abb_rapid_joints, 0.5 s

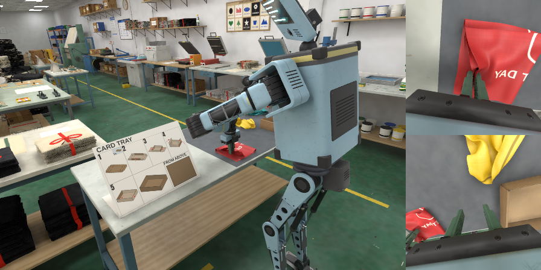R joints 83 32 -79 81 -98 96 48, 494 -198 948, -17 0 -99, 0 -100 0, 44. L joints 68 40 -90 113 60 -76 76, 345 139 827, 0 -10 -100, 1 -100 10, 6. Torso joints 505. Base. Camera -525 1045 1474, 72 -58 -40, -64 -76 -5
T_ROB_R: MoveAbsJ [83.2,32.4,-78.5,81.5,-97.7,96.0,47.8], vmax, fine, tool0;
T_ROB_R: g_MoveTo 43.8;
T_ROB_L: MoveAbsJ [67.7,40.2,-89.9,113.2,59.6,-75.6,75.7], vmax, fine, tool0;
T_ROB_L: g_MoveTo 6.1;
Set_torso [504.8];
Set_base [0.0,0.0,0.0];

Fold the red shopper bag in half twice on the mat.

T_ROB_R: MoveAbsJ [83.1,32.4,-78.6,81.4,-97.7,96.0,47.8], vmax, fine, tool0;
T_ROB_L: MoveAbsJ [70.6,39.9,-88.3,116.5,62.3,-81.2,77.9], vmax, fine, tool0;
T_ROB_L: g_MoveTo 1.5;
